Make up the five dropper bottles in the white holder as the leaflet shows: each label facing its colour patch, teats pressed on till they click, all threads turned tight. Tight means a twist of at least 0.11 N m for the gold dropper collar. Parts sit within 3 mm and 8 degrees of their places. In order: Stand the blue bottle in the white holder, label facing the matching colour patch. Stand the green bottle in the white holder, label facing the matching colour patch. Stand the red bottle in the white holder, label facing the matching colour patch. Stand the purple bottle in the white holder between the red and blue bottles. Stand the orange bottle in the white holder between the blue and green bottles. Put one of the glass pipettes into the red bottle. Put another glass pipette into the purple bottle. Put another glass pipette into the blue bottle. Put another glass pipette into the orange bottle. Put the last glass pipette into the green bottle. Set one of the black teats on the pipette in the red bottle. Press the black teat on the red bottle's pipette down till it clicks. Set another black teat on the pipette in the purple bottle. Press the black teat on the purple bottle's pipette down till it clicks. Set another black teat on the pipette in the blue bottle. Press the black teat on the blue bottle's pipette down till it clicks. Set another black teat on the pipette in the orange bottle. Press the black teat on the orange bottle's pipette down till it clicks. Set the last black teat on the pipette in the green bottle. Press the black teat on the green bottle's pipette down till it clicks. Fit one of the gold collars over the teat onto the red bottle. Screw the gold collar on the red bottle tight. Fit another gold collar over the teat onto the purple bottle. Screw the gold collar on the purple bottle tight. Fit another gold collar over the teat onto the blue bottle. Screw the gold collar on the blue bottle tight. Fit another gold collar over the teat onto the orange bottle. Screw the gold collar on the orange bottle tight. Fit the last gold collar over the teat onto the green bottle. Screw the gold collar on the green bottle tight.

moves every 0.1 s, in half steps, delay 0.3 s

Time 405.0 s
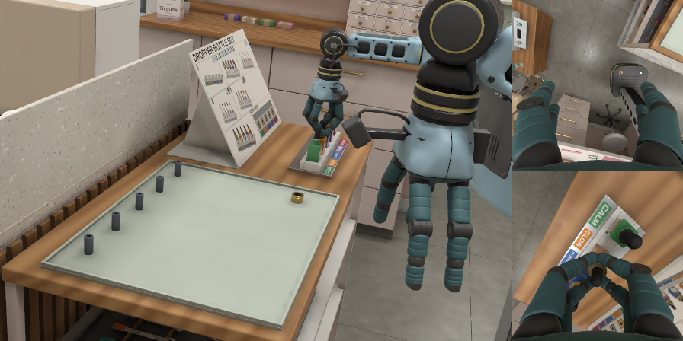C522 R555625641500600500403500477000t519493630i519507629m481506629r481493630e630567625 L550573395500600500493500600112t519566631i519434631m481434631r481566631e615551374

hold
hold
Rm500509502r500492501
Rr500492502
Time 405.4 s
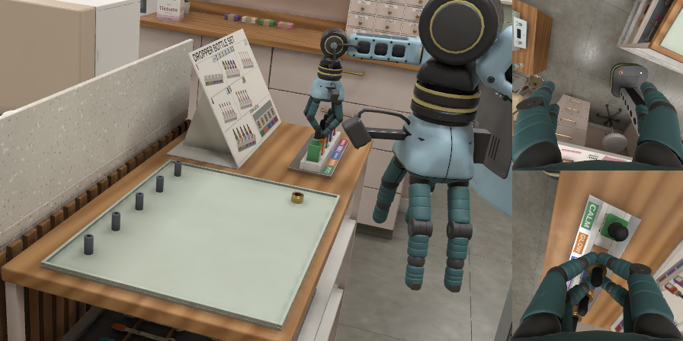C522 R555625641500600500401500489000t519493630i519507629m481507629r481493629e630567625 L550573395500600500493500600112t519566631i519434631m481434631r481566631e615551374

Rm500514502r500491501
Rm500514502r500491502
Rm500505500r500497500
Rm500498500
Rm500494499r500502499
